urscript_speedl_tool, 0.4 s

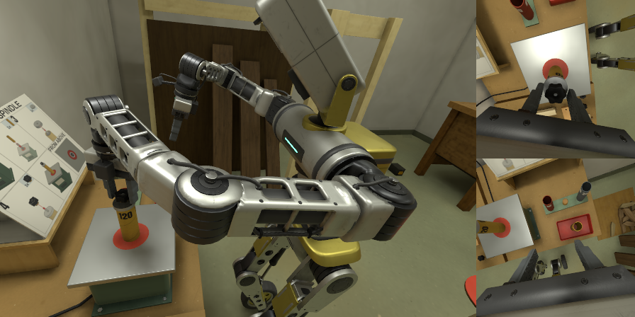R -171 335 679, -28 96 -5, -15 0 99, 72. L -238 392 426, 0 100 0, 97 0 -23, 46. Base. Camera 695, 5 52 85, 100 -10 0

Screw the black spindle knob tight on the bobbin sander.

speedl(in_tool([0.000, 0.000, 0.000, 0.00, 0.00, 0.00]), a=5) # right
rq_move(88) # right
speedl(in_tool([0.001, 0.000, 0.000, 0.02, 0.00, -2.00]), a=5) # left
rq_move(149) # left
set_base([0.000, 0.000, 0.000])
